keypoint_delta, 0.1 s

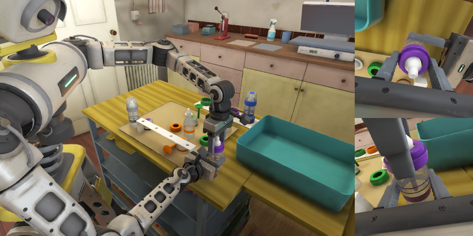R 133 549 615, 67 19 72, 73 0 -68, 50. L 129 495 611, 0 100 0, -69 0 -73, 54. Base. Camera 603, -1 53 85, 100 2 0

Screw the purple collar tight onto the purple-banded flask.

R500501500508500493493500506 L500500500496500521504500479 B500500500
